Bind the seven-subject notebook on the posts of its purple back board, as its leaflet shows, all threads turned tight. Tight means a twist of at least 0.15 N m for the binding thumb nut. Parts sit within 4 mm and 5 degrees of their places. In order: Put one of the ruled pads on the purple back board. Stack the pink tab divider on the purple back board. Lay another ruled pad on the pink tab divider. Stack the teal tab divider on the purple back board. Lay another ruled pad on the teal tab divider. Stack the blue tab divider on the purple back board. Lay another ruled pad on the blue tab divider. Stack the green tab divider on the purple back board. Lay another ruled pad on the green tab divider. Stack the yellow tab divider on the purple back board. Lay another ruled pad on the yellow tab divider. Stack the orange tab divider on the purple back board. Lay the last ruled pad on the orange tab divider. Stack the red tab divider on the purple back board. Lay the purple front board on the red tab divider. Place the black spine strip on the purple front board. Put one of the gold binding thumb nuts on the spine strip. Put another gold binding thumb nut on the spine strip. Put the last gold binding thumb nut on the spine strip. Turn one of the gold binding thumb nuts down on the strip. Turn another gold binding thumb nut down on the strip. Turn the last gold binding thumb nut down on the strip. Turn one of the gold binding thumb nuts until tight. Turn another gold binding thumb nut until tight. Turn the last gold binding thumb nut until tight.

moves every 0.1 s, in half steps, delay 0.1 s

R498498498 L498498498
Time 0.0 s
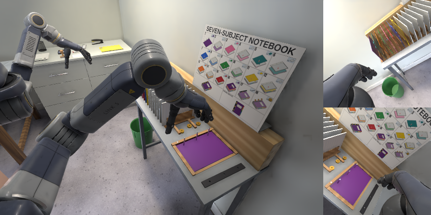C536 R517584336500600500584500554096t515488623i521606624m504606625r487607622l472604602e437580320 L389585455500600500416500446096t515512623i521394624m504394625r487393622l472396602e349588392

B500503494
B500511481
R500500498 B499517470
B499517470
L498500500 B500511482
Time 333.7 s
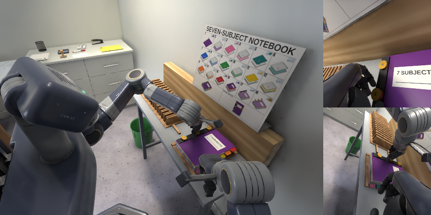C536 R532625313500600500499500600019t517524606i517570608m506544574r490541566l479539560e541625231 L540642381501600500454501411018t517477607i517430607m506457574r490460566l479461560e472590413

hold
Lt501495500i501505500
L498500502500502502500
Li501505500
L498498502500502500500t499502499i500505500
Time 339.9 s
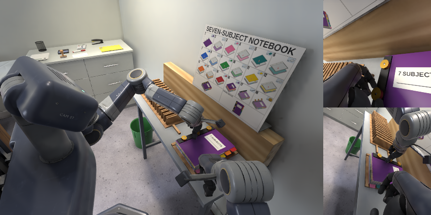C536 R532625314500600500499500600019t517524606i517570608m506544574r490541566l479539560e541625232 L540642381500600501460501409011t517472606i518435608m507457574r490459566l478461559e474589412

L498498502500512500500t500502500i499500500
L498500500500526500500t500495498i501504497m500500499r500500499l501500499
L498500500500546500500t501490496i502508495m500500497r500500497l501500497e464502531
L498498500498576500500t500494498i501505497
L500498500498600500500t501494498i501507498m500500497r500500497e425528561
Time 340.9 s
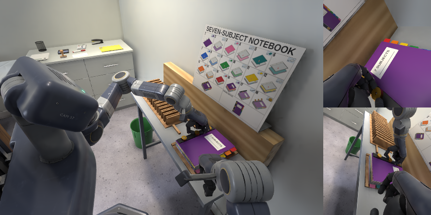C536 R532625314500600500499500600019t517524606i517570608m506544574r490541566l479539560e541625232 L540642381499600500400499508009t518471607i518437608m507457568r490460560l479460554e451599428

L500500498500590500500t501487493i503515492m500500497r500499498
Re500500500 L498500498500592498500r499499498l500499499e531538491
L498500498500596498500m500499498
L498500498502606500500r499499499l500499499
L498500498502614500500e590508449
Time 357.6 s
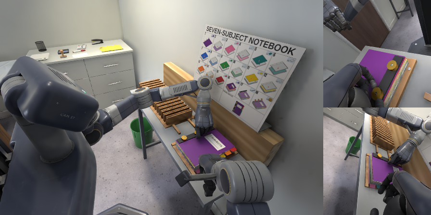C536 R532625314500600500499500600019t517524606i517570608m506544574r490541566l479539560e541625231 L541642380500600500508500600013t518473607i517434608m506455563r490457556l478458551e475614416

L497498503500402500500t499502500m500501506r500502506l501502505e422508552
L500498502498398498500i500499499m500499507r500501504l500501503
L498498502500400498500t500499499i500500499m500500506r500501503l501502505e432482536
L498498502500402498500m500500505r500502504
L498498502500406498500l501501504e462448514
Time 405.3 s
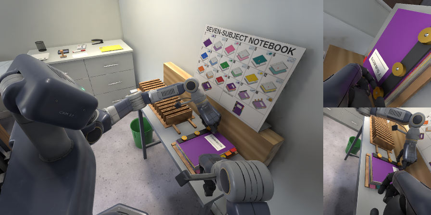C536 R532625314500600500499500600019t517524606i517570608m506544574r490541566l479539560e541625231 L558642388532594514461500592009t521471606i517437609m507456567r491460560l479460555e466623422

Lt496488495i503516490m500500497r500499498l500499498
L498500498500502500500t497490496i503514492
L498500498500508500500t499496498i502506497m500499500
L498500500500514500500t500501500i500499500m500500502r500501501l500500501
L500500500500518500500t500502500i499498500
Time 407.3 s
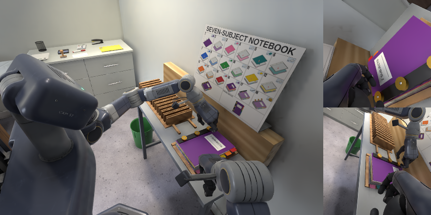C536 R532625314500600500499500600019t517524606i517570608m506544574r490541566l479539560e541625231 L552637386522596518435500576018t517476607i517430608m507456574r490460566l479461560e462620424

L448498478486414509500
L448498476484412507500
L446500475483410504500
L446500475483410502500e514462493
L446500477484410500500e524460487
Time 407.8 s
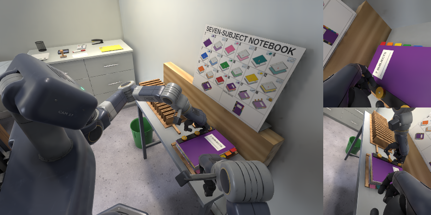C536 R532625314500600500499500600019t517524606i517570608m506544574r490541566l479539560e541625231 L536637379502599514400501503018t517476607i517430608m507456574r490460566l479461560e457612427

L448502478484412496500e533470481
L450504476484416496500e532450477
L463510483488430497500e520424476
L479518491494448499500e514426474
L491520496498464502500e516454477
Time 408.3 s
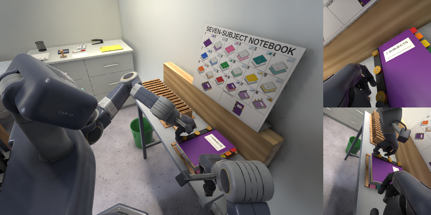C536 R532625314500600500499500600019t517524606i517570608m506544574r490541566l479539560e541625231 L524640373501600501428501431018t517476607i517430608m507456574r490460566l479461560e464594421

L496516499500476502500e516482485
L498508500500488500500
L498502500500496500500
hold
hold
L498500500
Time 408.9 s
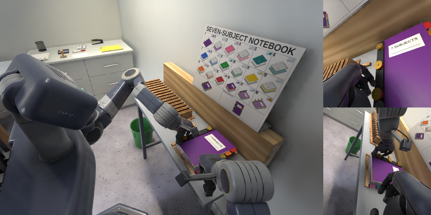C536 R532625314500600500499500600019t517524606i517570608m506544574r490541566l479539560e541625231 L524643373500600501436501423018t517476607i517430608m507456574r490460566l479461560e466592419

L498500500500498500500
L498500500500492500500
L498498500500480500500
L498500500500454500500e530476468
L498500500500432500500e538458451
L498498498500452500500e524468465
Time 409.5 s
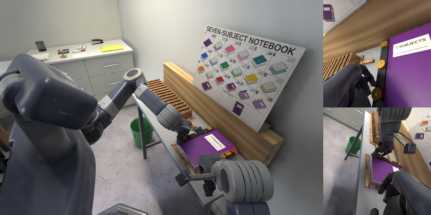C536 R532625314500600500499500600019t517524606i517570608m506544574r490541566l479539560e541625231 L524643373500600500452500412018t517476607i517430607m507456574r490460566l479461560e470590415

L498498500500484500500
hold
hold
Lt500496500i500504500
L498498500500502500500t500495500i500505500
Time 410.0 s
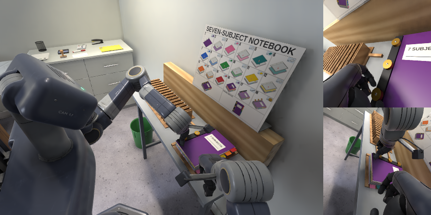C536 R532625314500600500499500600019t517524606i517570608m506544574r490541566l479539560e541625231 L524643373500600500472500404018t517476607i517430608m507456574r490460566l479461560e474585411

Li500505500
L498498500500504500500t500499500i501505500
L498500500500506500500t499503499i500505500
L498500502500510498500t499502499i500501500
L498500502500526500500t500496498i501504498m500500499r500500499l500500499
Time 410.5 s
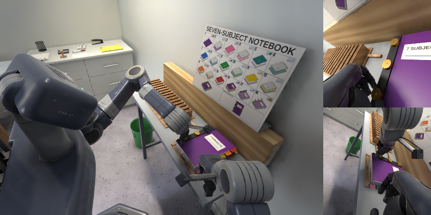C536 R532625314500600500499500600019t517524606i517570608m506544574r490541566l479539560e541625231 L524643373500600500469500405012t517474607i518436608m507456574r490460566l479461560e473585411

L498498500500546500500t501489497i502509495m500500497r500500497l500500497
L498500500498572500500t501486495i502512493l501500497e450528550
L500500500498592500500m500500497r500500497
L500500502500600500500t501486495i503514493m500500497r500500497l501499497
L500500500500602500500m500500497
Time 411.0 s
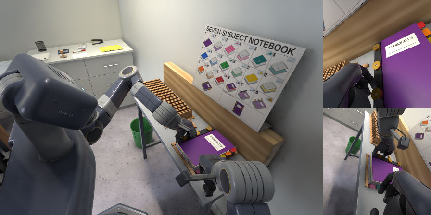C536 R532625314500600500499500600019t517524606i517570608m506544574r490541566l479539560e541625231 L524643373500600500418500442010t518472606i518437607m507456571r490460562l479461557e457593425

L500500500500598500500m500500497r500500497l500500498
L500500500498594500500t500487494m500500497r500500497l500500498e440562529
L500500498500592500500
L500500498500590498500m500500497r500499498l500499498
L500500498498592500500
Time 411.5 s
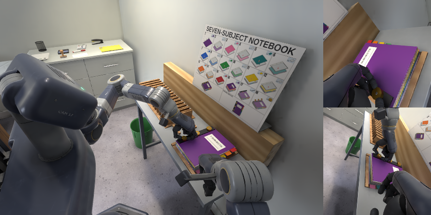C536 R532625314500600500499500600019t517524606i517570608m506544574r490541566l479539560e541625231 L525643373499600501402499521010t518471607i519436608m507456567r490460559l479460553e444607432

L498500498500596500500m500500497l500499498
L498500498500598500500i502515492m500499498r499499499e549534482
L498500498500600500500
L497500497500602500500e570498471
L497500497502604498500r500498499l500499500
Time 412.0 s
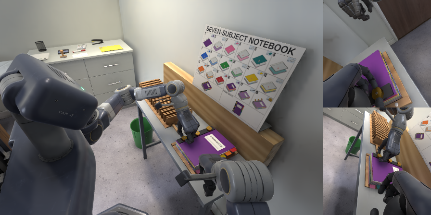C536 R532625314500600500499500600019t517524606i517570608m506544574r490541566l479539560e541625231 L525643372500600500457500590010t519471607i519436608m507455563r490459557l478459551e453619429

L497500497502584498500e568482464
L496500499500542500500
hold
hold
L498498502500500500500
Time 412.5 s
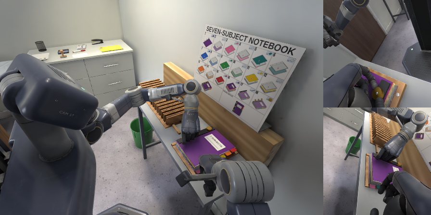C536 R532625314500600500499500600019t517524606i517570608m506544574r490541566l479539560e541625231 L525643372500600499514501599010t519471607i519436608m507455563r490457556l478458551e465617423

hold
hold
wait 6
L496500501t499494497i500508496
L496500501502498500500t500501500i500501500
L496500501502492500500t500502500i500499500
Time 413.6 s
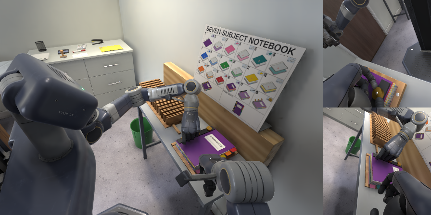C536 R532625314500600500499500600019t517524606i517570608m506544574r490541566l479539560e541625231 L525643372500600500514500599010t519471607i518436608m507455563r490457556l478458551e465617423

L496500501500480498500t500503500i501497500
L498500502500448498500t500504500i500496500
L500500502500416500500t499505500i499494500m500501503r500501502l500501501e435500534
L500500502500402500500t499502500m500500506r500500504l501502505
L498498502500400498500i499498500m500500506r500501504l500501503
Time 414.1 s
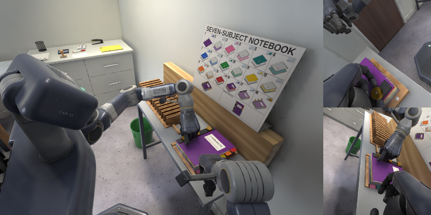C536 R532625314500600500499500600019t517524606i517570608m506544574r490541566l479539560e541625231 L525643373499600501466499594018t518477607i518430608m507456565r490458557l478459552e452617429

L498496502498402498500t499499500m500500506r500502506l501501505e437464523
L496498499498404500500m499501505r500502505l501501504
L496500499500408500500m499501504r500501504
L498500500500410498500r500500502l500501502
L498498502500410498500i500501499r500500502e524450487
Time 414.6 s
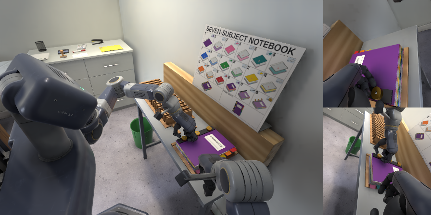C536 R532625314500600500499500600019t517524606i517570608m506544574r490541566l479539560e541625231 L525643373499600501405499530018t517476607i517429609m506457573r490460565l479461558e442602432

L497498503500406500500i499502499m500500501l500500501
L496500507500402500500e569460468
L495500511500398500500e582464457
L494498517502416500500i499503499e569472460
L491498521502456500500i498502499
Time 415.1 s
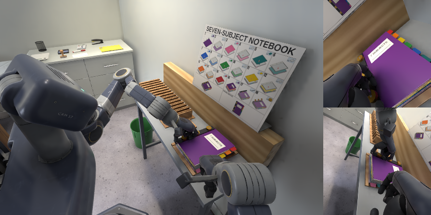C536 R532625313500600500499500600019t517524606i517570608m506544574r490541566l479539560e541625231 L525643370501600499411500454018t517476607i519429608m506457574r490460566l479461559e457593425

Li499500500
hold
Li500499500
hold
hold
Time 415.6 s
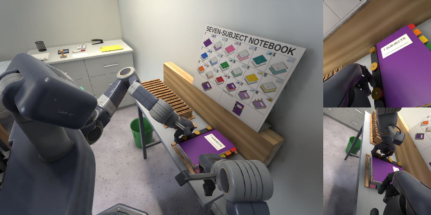C536 R532625314500600500499500600019t517524606i517570608m506544574r490541566l479539560e541625231 L524643373501600500422501437017t517476607i517430608m506457574r490460566l479461559e460592423

L498500500
L498500498
hold
L498500500
hold
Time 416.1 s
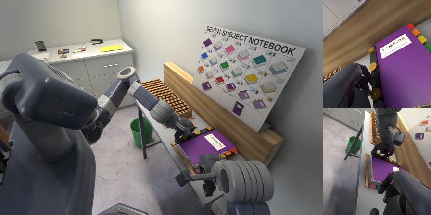C536 R532625314500600500499500600019t517524606i517570608m506544574r490541566l479539560e541625231 L524643373500600500422500437017t517476607i517430607m506457574r490460566l479461559e461592422

Lt500496500i500504500
Lt500495500
Li501505501
Li501505500
Lt500503500i500505500
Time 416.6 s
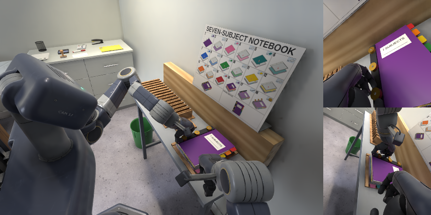C536 R532625314500600500499500600019t517524606i517570608m506544574r490541566l479539560e541625231 L524643373500600500422500437011t517472607i518434608m506457574r490460566l479461559e461592422

Li500505500
Lt500498499i500503499r500500499
Lt501492497i501507496m500500497r500500497l500500498
Lt501486494i502512493l501500497
Li503513493m500500497r500500497
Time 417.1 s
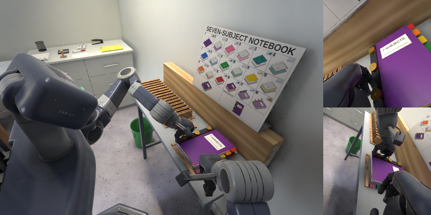C536 R532625314500600500499500600019t517524606i517570608m506544574r490541566l479539560e541625231 L524643373500600500422500437010t517472606i518436608m506457573r490460564l479461558e461592422

L496500499500502500500t502486495i503515493m500500497r500500497l501499497
L498500500500512500500m501500497r500500497
L500500500500528500500t501487494m501500497r500500497l500500498
L500500500500558502500t500487494i502515492m500500497r500500497l500500498
L500500498500584502500e431544540
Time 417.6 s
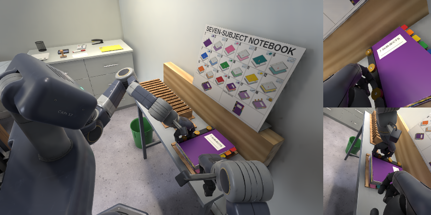C536 R532625314500600500499500600019t517524606i517570608m506544574r490541566l479539560e541625231 L524643373500600501413500451009t519471606i518437608m507457568r490460560l479460554e458593424

L500500498500594500500m500500497r500499497l500499498
L501500496498594500500
L500500498498592500500
L500500498500592498500t496487494m500499498r499499499l500499499e490560506
L500500502500594498500
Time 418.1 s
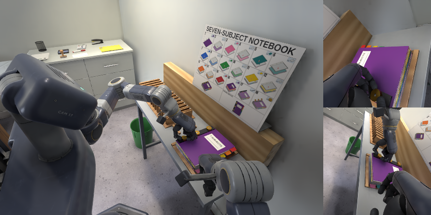C536 R532625313500600500499500600019t517524606i517570608m506544574r490541566l479539560e541625231 L525643372499600501410499543008t522470606i518439608m507456564r490459557l478459552e444612432

L501500504500598500500
L503500507500600500500t494488494m500499499r500498499e552536481
L503500505498600500500
L506498508498572500500t496488494i502512494
L508498508500532500500t496490495e525494489
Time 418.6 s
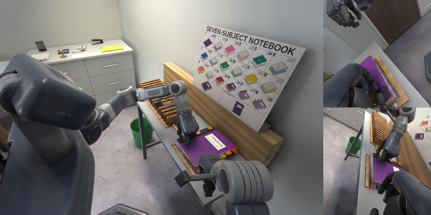C536 R531625313501600500499500600019t517524606i517570608m506544574r490541566l479539560e541625231 L524643371500600500471500596001t524464604i519442606m507455562r490457556l478458551e454620428

Lt495491496i502512494
Li503513493
Lt497494498
Lt497497499i502511494m500500501r500501501
L508500508t496506502i501501498m500501505r500502503l501502502
L508496508t495513504i499490500m500500508r500501505l500501505
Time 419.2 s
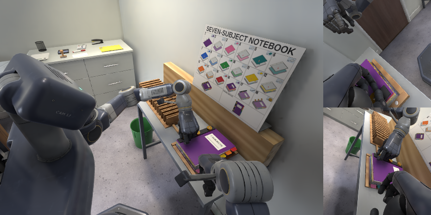C536 R531625313501600500499500600019t517524606i517570608m506544574r490541566l479539560e541625231 L524642371500600500479500598000t524458602i518443608m507455563r490457556l478458551e457619427

L506494510t495517504i498487500m500501510r500501506l501502507
L506490510t493519504i498488501r500501504
L504490509t491518503r500500502l501501504
L503492505t490511501r500500502l500500502
L498490500t496501500r500500502
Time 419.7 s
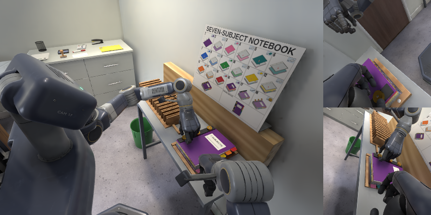C536 R532625314500600500499500600019t517524606i517570608m506544574r490541566l479539560e541625231 L525641372500600500478500598019t519477607i517430608m507456574r490459563l479461559e458618427

L496490499t500496500
L496492499r500501501
Lt502497500r500501501
hold
Lr500500501
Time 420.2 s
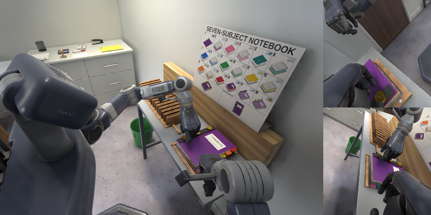C536 R532625314500600500499500600019t517524606i517570608m506544574r490541566l479539560e541625231 L525639372500600500478500598019t517477607i517430608m507456574r490460565l479461560e458617427

hold
hold
hold
L498498500
L498498502
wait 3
L500502502
L502506502
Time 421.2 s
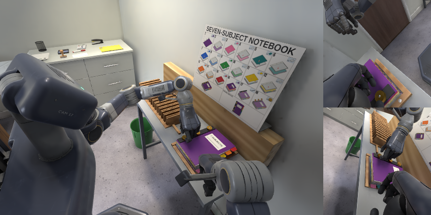C536 R532625314500600500499500600019t517524606i517570608m506544574r490541566l479539560e541625231 L525639373500600500478500598018t517476607i517430608m507456574r490460566l479461560e458617427

L502510502
L500514502
L498514502
L498512500
hold
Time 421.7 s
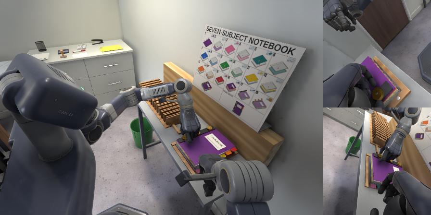C536 R532625314500600500499500600019t517524606i517570608m506544574r490541566l479539560e541625231 L526642373500600500478500598018t517476607i517430608m507456574r490460566l479461560e458619427

hold
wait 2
L498500500500496500500
L498500500500490500500
L498498500500480500500
L498498502500444500500e454492520
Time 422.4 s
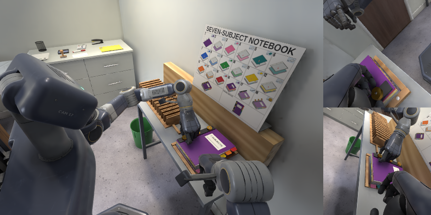C536 R532625314500600500499500600019t517524606i517570608m506544574r490541566l479539560e541625231 L526643373500600500472500596018t517476607i517430608m507456574r490460566l479461560e456620427

L498500502500408500500
L496498501500400498500e439470523
L496498501500404498500
L498498502500406500500e476442507
L498498500498408500500e498446500
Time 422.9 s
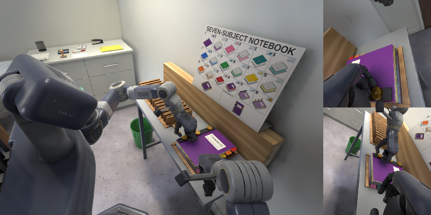C536 R531625314500600500499500600019t517524606i517570608m506544574r490541566l479539560e541625231 L525643374500600501415499552018t517476607i517430608m507456574r490460566l479461560e444613432

L497498497498418498500e526488494
L498498500500452498500
L500500500500484500500
hold
hold
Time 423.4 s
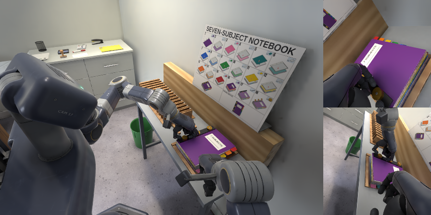C536 R532625314500600500499500600019t517524606i517570608m506544574r490541566l479539560e540625231 L525643374500600500400500498018t517476607i517430608m507456574r490460566l479461560e447607431

Lt500496500i500505500
hold
Li500505500
Lt500498500i500505500
Lt500503499i501505500
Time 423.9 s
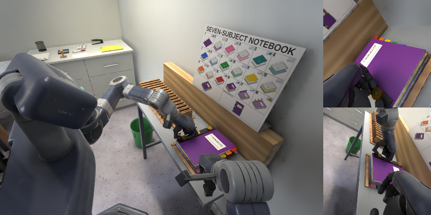C536 R532625314500600500499500600019t517524606i517570608m506544574r490541566l479539560e540625231 L525643374500600500400500498011t517472607i518435608m507456574r490460566l479461560e447607431

Li501505500
Lt500498498i500503498r500500499l500500499
Lt501491498i501507496m500500497r500500497l500500497
Lt501486495i502511493l501500497
Li502512494m500500497r500500497
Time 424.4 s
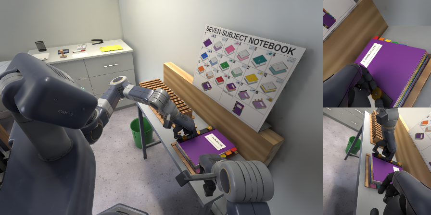C536 R532625314500600500499500600019t517524606i517570608m506544574r490541566l479539560e540625231 L525643374500600500400500498010t517472606i518438607m507456572r490460564l478461558e447607431

L498498500500504500500t502486495i503514493m500500497r500500497l501499497
L498498500500514500500m500500497
L500500498500528500500t501487494m500500497r500500497
L499500496500552500500m500500497r500500497l500500498
L499502494500572500500
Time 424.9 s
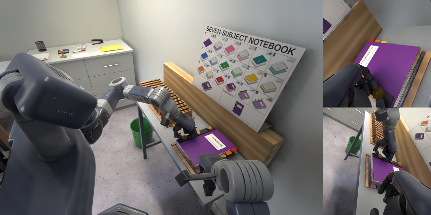C536 R532625314500600500499500600019t517524606i517570608m506544574r490541566l479539560e540625231 L525643374499600501401499514010t520471607i519437609m507456568r490460560l479460554e445609431

L499502494498582500500m500500497r500499497l500500498
L499500496498576500500
L498500498500546498500
L498500500500516498500t497487494i502515491m500499498r499499499l500499499
L498500500
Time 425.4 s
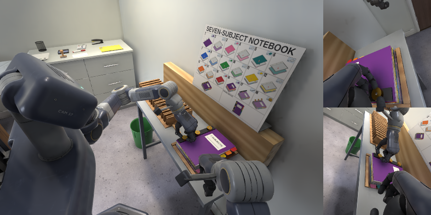C536 R532625314500600500499500600019t517524606i517570608m506544574r490541566l479539560e540625231 L525643373500600500424500565009t522471606i519437609m507456564r490459557l479460552e447620431

hold
Lt497491496i500511494
L498500500500500500500t499497499i500503499
Lt500501500i500499500m500500501
L500500500500498500500t501503500i501498500
L498500500500494500500t500504500i500497500
L498500500500474500500t499505500i500495500r500500501l500501501e488484506
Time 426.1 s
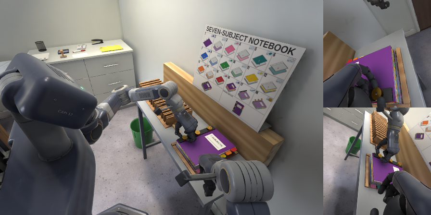C536 R532625314500600500499500600019t517524606i517570608m506544574r490541566l479539560e540625231 L525643373500600500423500563013t522473606i520435609m507455564r490458556l478459551e446620431

L498500500500460500500t497504500i498494499m500501505r501502503l500500503
L498498500500474500500t496502500i498496499m500500506r500501506l500501503
Lm500500506l501502503
Lt498499500i499500500m500500505r500500503l501501505
Lt498499500m500501505r500500502
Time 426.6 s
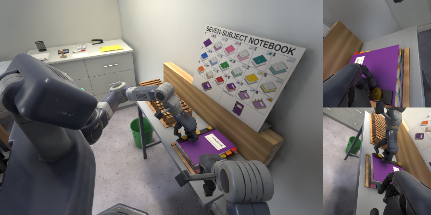C536 R532625314500600500499500600019t517524606i517570608m506544574r490541566l479539560e541625231 L526643373500600500412500548019t518477606i518430608m507456571r490460562l479461556e445616431

Lt499495500i500505500r500500504l500500504
Ll500500502
Li500505500
Lt500498500i500505500
Lt500503500i501505500
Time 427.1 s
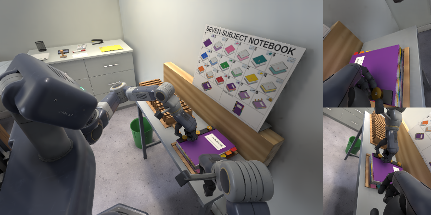C536 R532625314500600500499500600019t517524606i517570608m506544574r490541566l479539560e541625231 L525643373500600500412500548012t517472607i517435608m507457574r490460566l478461560e445616431

Li501505500
Lt500498499i500503498r500500499l500500499
Lt501491497i501508495m500500497r500500497l501500497
Lt501486495i502512493
Lt501487495m500500497r500500497
L498498500500504500500t501486494i503515492m500500497r500500497l501500497
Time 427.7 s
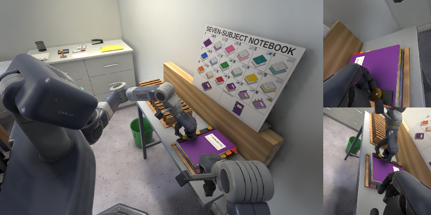C536 R532625314500600500499500600019t517524606i517570608m506544574r490541566l479539560e541625231 L526643373500600500412500548010t517472606i518438608m507456572r490460564l479461558e445616431

L498500500500524500500m500500497
L498500500500546500500m500500497r500500497
L498500498500554500500m500500497r500499497l500500498e518518494
L497500497500550500500
L497500497500530500500m500500497r500499497l500499498
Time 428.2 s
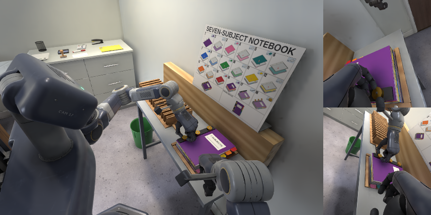C536 R532625314500600500499500600019t517524606i517570608m506544574r490541566l479539560e541625231 L526643374500600500429500571009t521471606i518437608m507456567r490460560l479461554e448620430

L497500497
hold
Lt494487494m500499498r500499499l500499499
L497500497500504500500t497491496i502511494m500499499
L497500497500510500500t499497499i501504499m500500501
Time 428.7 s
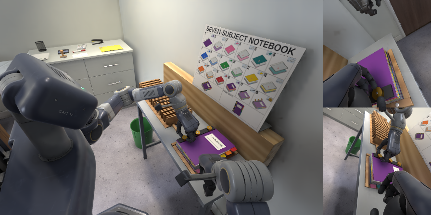C536 R532625314500600500499500600019t517524606i517570608m506544574r490541566l479539560e541625231 L526643373500600500439500579009t522471607i518437609m507456564r490458557l479459552e450621430

L497500497500516500500t500501500i500499500m500501501r500501500l500501501
L497500497500518498500t500503500i500498500
L498500500500518498500t500504500i500496500
L500500502500516500500t499505501i499495499m500500501r500500501
L498500500500514500500t497503500i499494499m500500505r500500504l500500502
